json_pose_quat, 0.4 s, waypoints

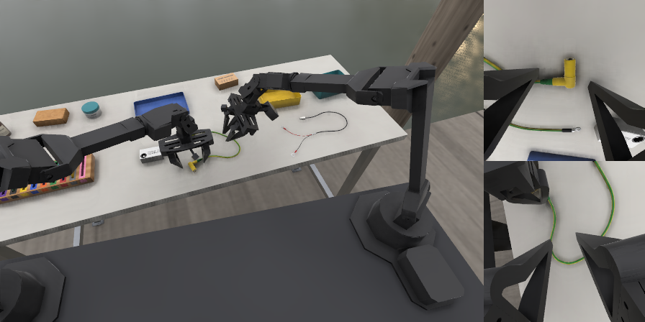R 413 -85 911, -3 49 -87, 99 12 3, 32. L 373 37 859, 2 -2 -100, -9 100 -2, 66. Camera -134 -15 1499, 59 -12 -80, -20 -98 0
{"right": {"position": [0.413, -0.085, 0.911], "rotation": [0.177, -0.640, -0.726, -0.179], "gripper": 0.032}, "left": {"position": [0.373, 0.037, 0.859], "rotation": [0.012, -0.047, 0.999, -0.011], "gripper": 0.066}}

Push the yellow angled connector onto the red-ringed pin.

{"right": {"position": [0.407, -0.064, 0.906], "rotation": [0.177, -0.638, -0.727, -0.180]}, "left": {"position": [0.389, 0.064, 0.899], "rotation": [-0.005, -0.196, 0.979, -0.047]}}
